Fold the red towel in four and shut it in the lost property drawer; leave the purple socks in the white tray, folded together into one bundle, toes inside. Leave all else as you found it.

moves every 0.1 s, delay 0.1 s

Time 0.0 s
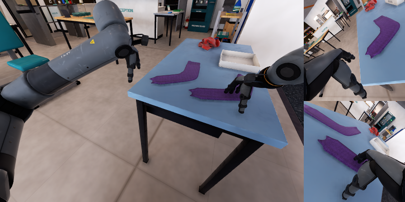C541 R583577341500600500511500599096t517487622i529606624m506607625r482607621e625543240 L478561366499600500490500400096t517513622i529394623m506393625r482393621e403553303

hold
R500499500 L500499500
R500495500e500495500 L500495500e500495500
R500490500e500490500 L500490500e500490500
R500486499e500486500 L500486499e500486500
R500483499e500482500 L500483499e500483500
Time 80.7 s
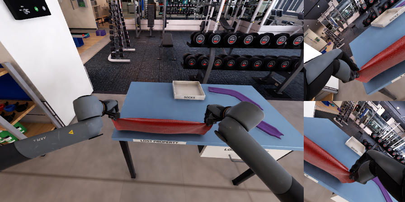C541 R566613340501599511506489599000t516535624i524551625m506552625r487547621e606604239 L452613348500599510494510401000t516464624i524449625m506448625r487453621e378573264

hold
hold
hold
R501482511502499500500 L501482510502500500500
R501464521504499500500 L502464521504501500500
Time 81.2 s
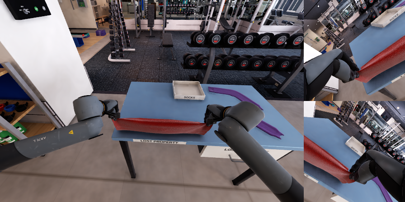C541 R566612341501599511506489599000t516535624i524551625m506552625r487547621e606603242 L452612348500599510494510401000t516464624i524449625m506448625r487453621e378573265

R502457526505499500500 L502457526505502499500
R502458527505499500500 L502458526505502499500
R501459527505499500500 L502459526505501500500
R501460529505498500500 L502460529505501500500
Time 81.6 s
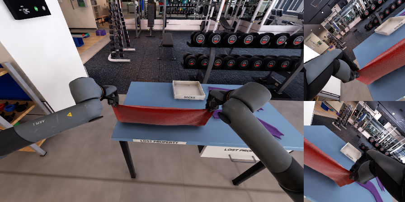C541 R567594352501598518504482598000t516535624i524551625m506552625r487547621e605598256 L453594360502598518492518402000t516464624i524449625m506448625r487453621e381570273

R502464534506499499500 L502465534505501499500
R503471538506499499500 L503471539505501499500
R503478543505499500500 L503478543505501499500
R502483546505500500500 L504484545505500500500
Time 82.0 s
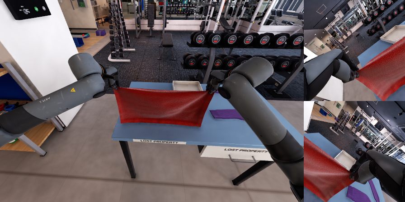C541 R568579368501597525502475597000t516535624i524551625m506552625r487547621e602590270 L454580376503597525490525404000t516464624i524449625m506448625r487453621e387569284

R502488547505500500500 L503489547505500500500
R503492548505500500500 L503492548505500499500e522498524
R503494549505500500500 L503494548505500499500
R503494549505500500500 L504495548505500499500
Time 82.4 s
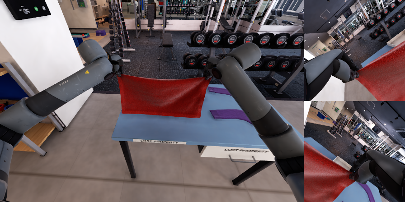C541 R569574389501595531502469595000t516535624i524551625m506552625r487547621e596583281 L456575397503595531490531405000t516463624i524449625m506448625r487453621e398568295

R503494549505500500500 L504495548505500500500
R502494546505500500500 L503495546505499500500
R501497528 L502497528
hold
